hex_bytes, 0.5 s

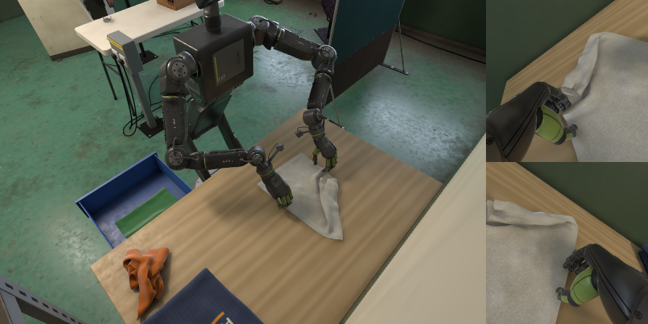R 112 1018 685, 10 99 6, 65 -1 -76, 40, tips 15 20 125, 21 74 125, 4 75 126, -13 75 121, -28 78 109. L 291 1016 842, -8 99 -9, -65 2 76, 36, tips 15 -22 124, 21 -73 125, 4 -72 126, -12 -73 122, -28 -75 109. Base. Camera 1849, -3 76 65, 100 5 0

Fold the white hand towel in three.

7F880084B8008008009698008008008008008008008008008008008008008008007F17FD851800800800A04800800800800800800800800800800800800800800800800800800
